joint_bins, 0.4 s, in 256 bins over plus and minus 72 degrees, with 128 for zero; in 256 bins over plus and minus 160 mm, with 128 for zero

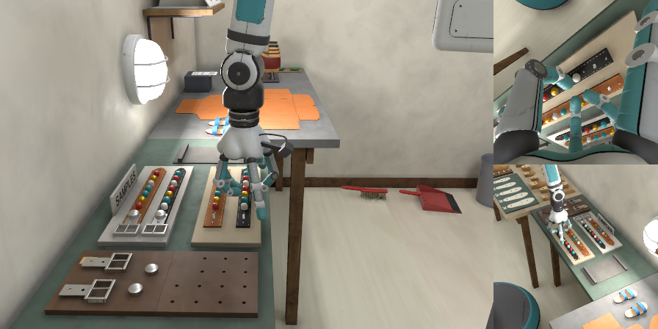R joints -16 60 110 0 10 -9, 478 122 44, 0 0 -100, 91 42 0, 22, tips 0 -19 133, 109 -35 133, 11 15 132, -11 15 133, -112 -37 129. Torso joints 867. Base. Camera 134 798 437, 41 -82 -40, -90 -44 -1

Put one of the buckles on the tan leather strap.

128 126 130 129 128 127 35 128 128 128 128 128 128 128 128 128 128 128 128 128 128 128 128 128 128 128
